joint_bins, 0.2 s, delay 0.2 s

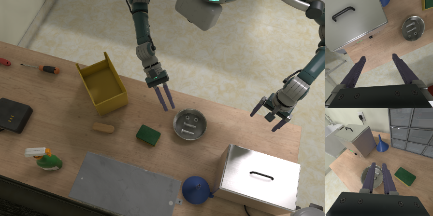R joints -3 17 -28 89 -132 29 -19, 352 -35 214, 57 59 -57, 50 -80 -32, 19. L joints 34 63 -53 95 -112 72 6, 325 312 269, 8 -7 -99, -35 -94 4, 80. Torso joints 847. Camera 800 71 1250, -39 -11 -92, -30 95 1

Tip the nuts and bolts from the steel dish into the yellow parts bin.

128 128 128 128 128 128 128 60 129 129 127 129 129 128 128 255 113
